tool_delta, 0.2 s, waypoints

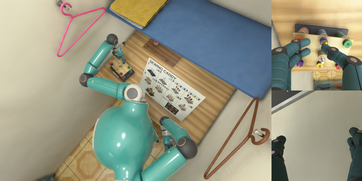R 88 965 -159, 6 1 -100, 36 93 4, 126, tips 0 -75 146, 12 74 147, -12 74 147. L -238 948 561, 1 100 0, 70 -1 -71, 21, tips 0 18 144, 12 -21 147, -12 -21 146. Base. Camera 1073, -12 95 29, 99 13 0

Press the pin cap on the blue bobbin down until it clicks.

R500500499500500501500 L500497494501500500518t500517505i500498500m500499500 B500500500
